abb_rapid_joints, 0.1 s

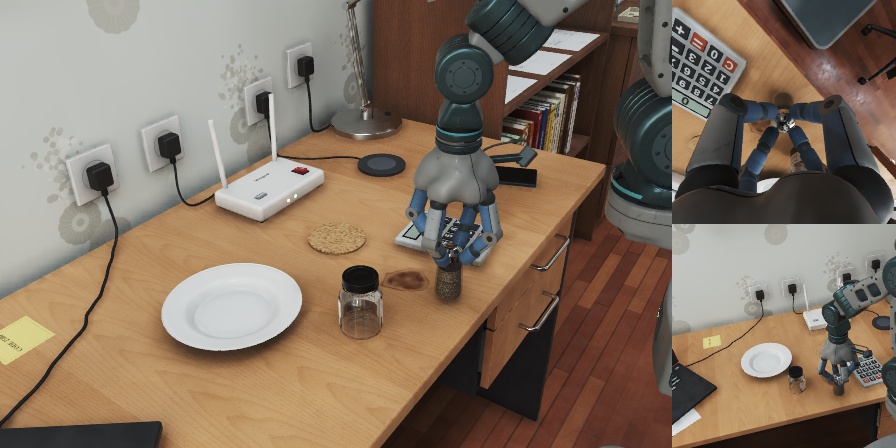R joints -4 -23 0 139 0 41 -63, 449 127 85, 0 0 -100, 0 100 0, 29, tips 0 -25 155, 23 0 156, 0 23 156, -24 0 155. Torso joints 515. Camera 111 834 588, 52 -68 -51, -80 -59 -3
MoveAbsJ [-4.1,-23.3,0.0,139.0,0.0,41.0,-62.7], vmax, fine, tool0;
g_MoveTo 28.6;
Set_thumb [0.0,-24.8,155.0];
Set_index [23.2,0.0,155.7];
Set_middle [0.0,22.8,155.5];
Set_ring [-24.0,0.0,155.3];
Set_torso [515.0];

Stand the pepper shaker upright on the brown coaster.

MoveAbsJ [-4.0,-23.4,-1.8,138.3,0.0,43.5,-62.6], vmax, fine, tool0;
g_MoveTo 13.5;
Set_thumb [0.0,-20.2,152.9];
Set_index [12.3,0.0,150.7];
Set_middle [0.0,12.7,150.6];
Set_ring [-14.0,0.0,150.5];
